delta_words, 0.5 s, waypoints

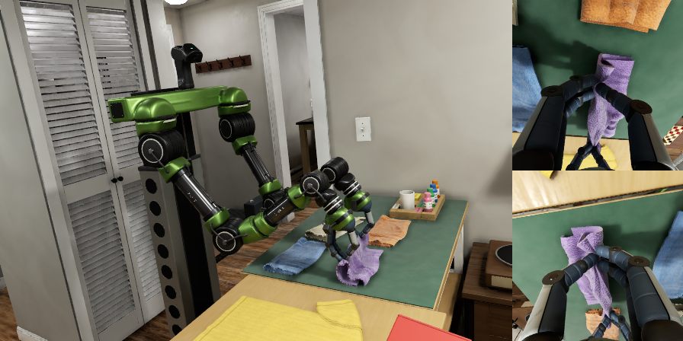R 199 540 1110, 1 100 0, -82 1 58, 0, tips 0 -8 144, 12 6 146, -12 6 147. L 287 541 1258, 0 100 0, 86 0 -51, 0, tips 0 6 143, 12 -10 146, -12 -10 146. Base. Camera 1437, -3 22 98, 99 12 0

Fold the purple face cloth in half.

R left 28 down 32 away 19 tipaway 0 open 1t500520489i500484492m500482491 L left 28 down 32 away 20 tipaway 0t500484492i500514493m500515493
